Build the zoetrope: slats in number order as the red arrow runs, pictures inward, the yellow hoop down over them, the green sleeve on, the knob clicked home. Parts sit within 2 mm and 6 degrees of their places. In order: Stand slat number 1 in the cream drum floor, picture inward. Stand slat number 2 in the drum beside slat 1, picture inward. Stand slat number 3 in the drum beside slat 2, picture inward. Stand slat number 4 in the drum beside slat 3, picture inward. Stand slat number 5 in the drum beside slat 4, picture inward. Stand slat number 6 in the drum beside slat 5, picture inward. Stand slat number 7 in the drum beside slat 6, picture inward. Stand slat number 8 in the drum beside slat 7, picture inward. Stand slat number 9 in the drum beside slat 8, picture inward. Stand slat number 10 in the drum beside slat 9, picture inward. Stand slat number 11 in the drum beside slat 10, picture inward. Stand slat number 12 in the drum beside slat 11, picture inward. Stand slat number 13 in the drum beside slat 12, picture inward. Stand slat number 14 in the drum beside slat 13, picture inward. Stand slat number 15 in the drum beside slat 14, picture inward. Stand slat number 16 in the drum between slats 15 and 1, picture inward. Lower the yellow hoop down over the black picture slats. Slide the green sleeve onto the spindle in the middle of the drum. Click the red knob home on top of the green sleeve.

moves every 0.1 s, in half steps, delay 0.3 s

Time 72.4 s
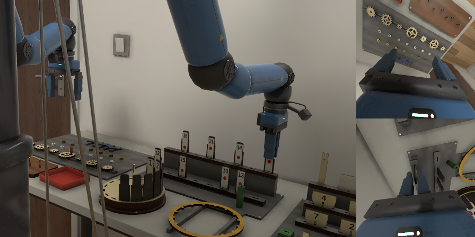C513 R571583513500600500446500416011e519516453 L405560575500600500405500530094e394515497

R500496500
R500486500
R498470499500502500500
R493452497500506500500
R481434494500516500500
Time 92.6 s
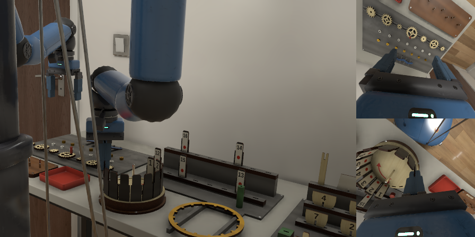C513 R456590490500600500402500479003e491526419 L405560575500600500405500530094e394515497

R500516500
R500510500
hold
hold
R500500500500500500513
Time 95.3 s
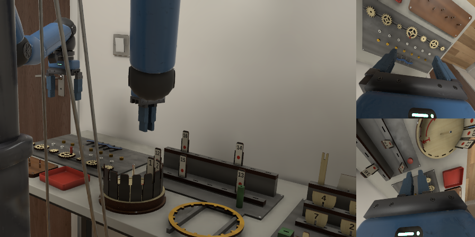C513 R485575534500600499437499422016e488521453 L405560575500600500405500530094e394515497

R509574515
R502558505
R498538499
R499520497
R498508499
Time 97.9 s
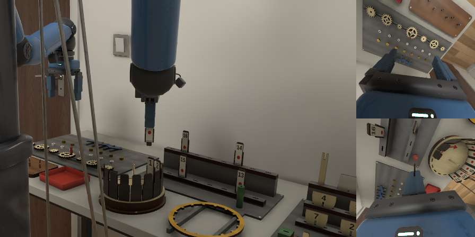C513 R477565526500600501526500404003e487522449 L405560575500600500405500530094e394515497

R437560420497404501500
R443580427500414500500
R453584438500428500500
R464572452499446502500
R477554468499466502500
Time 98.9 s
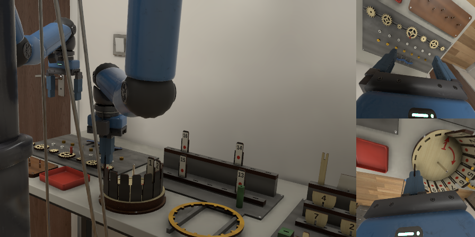C513 R456589498500600501598500482003e488526425 L405560575500600500405500530094e394515497

hold
R499502497
R500504496
R500506496
R500510500
R500514500
R500516500
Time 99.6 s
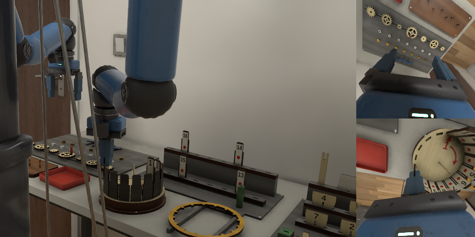C513 R456590498500600501598500482003e488526425 L405560575500600500405500530094e394515497

R500510500
hold
hold
hold
R500502500500500500513
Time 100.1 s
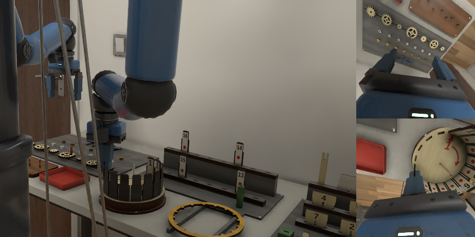C513 R456593498500600500598500482003e488526425 L405560575500600500405500530094e394515497

hold
hold
hold
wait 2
R500494500
R500486500
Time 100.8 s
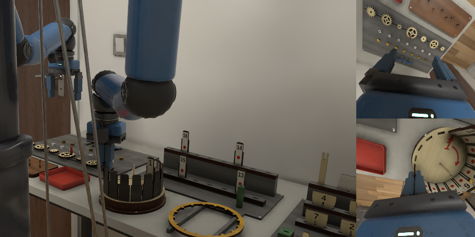C513 R456593498500600500598500482016e488526425 L405560575500600500405500530094e394515497

R501472498
R501456498
R509444500500506500500
R523440502500514500500
R545446502498526499500
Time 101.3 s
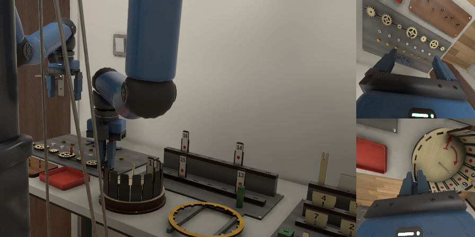C513 R456587498500600501598500482016e489526425 L405560575500600500405500530094e394515497

R567460501498540499500
R588476504500552500500
R605490505500564500500
R617498503500570500500
R620500505500572500500
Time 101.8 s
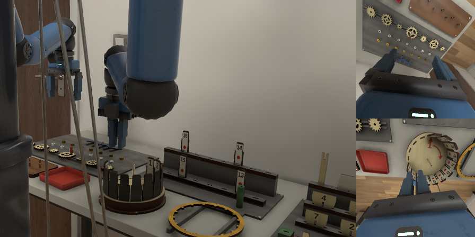C513 R471575499500600500588500453016e490526422 L405560575500600500405500530094e394515497

R622500506499572497500
R622500506499572497500
R619500507501572498500
R620502505501574498500
R622502506499574497500
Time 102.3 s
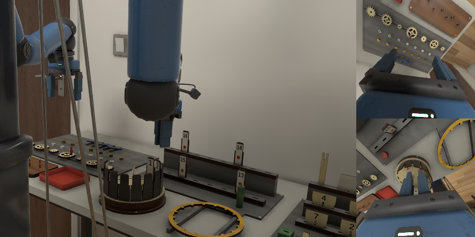C513 R500574500499600500545500411016e491526422 L405559575500600500405500530094e394515497

R622502506498572499500
R613510506498568499500
R601524505499560497500
R579542504499546497500
R557558503501534498500
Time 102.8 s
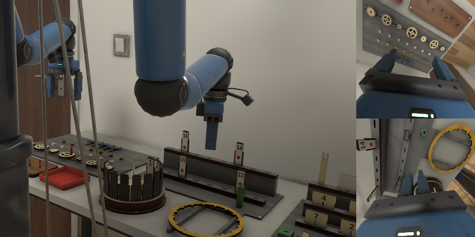C513 R533575501499600500478500402016e497525432 L405560575500600500405500530094e394515497

R534564502501522498500
R517562501
R504550500501502498500
R500532500
R499518502
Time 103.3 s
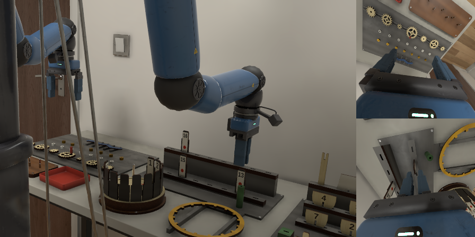C513 R549589502499600500446499416016e503524438 L405560575500600500405500530094e394515497

hold
hold
hold
hold
R499500497
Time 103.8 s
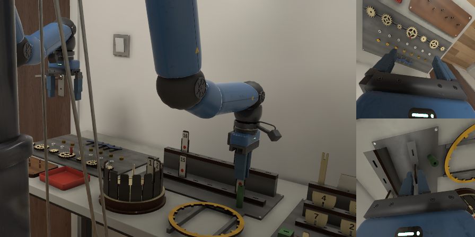C513 R550595502500600500446500416016e503524438 L405560575500600500405500530094e394515497

R499500497500500500484
hold
hold
hold
hold
hold
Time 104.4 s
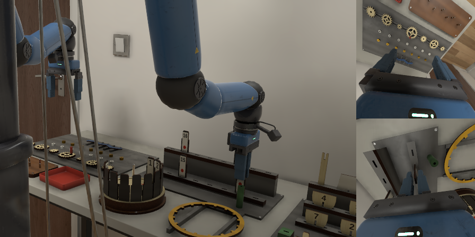C513 R550595501500600500446500416004e503524438 L405560575500600500405500530094e394515497

R500498500
R500490500
R498478499
R494460499500498500500
R487442501500494500500
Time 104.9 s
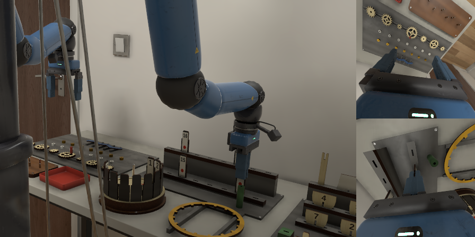C513 R550594501500600500446500416003e503524438 L405560575500600500405500530094e394515497

R469428502500484500500
R449420502500474500500
R424428504499462502500
R402442505497452501500
R386464507500444500500
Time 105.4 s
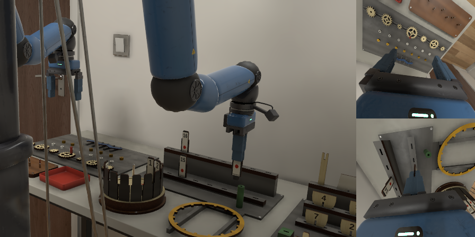C513 R541576502501600501459501409003e499525434 L405560575500600500405500530094e394515497

R377482507499438502500
R376494504499438502500
R376500504499438502500
R375502506499436502500
R375504506501436503500
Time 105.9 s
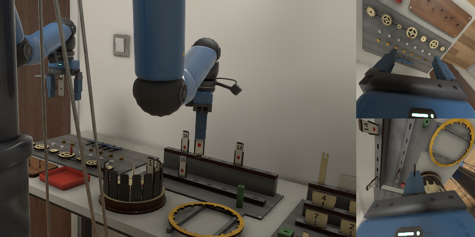C513 R512569503501600500507500400003e492526428 L405560575500600500405500530094e394515497

R375516506501438503500
R377530507499440502500
R386546507499444502500
R398562503501450503500
R419566501501460503500
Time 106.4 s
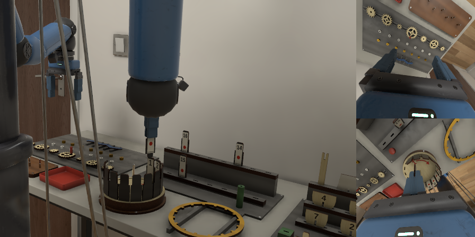C513 R476573505501600500566499425003e489526427 L405560575500600500405500530094e394515497

R442560498502472501500
R468546499502484501500
R487530501
R496514500499498502500
R498506499
